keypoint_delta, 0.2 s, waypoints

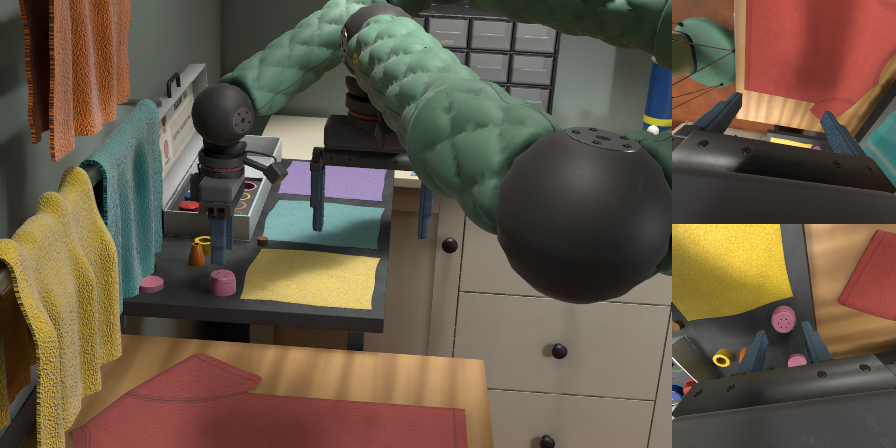R -144 637 1502, 0 100 0, -10 0 -100, 48. L 59 456 1169, 0 100 0, -99 0 10, 110. Base. Camera 708, 2 37 93, 100 -4 0

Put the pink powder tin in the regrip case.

R500514499500499501500499501 L500500500500501500500501500 B500500500
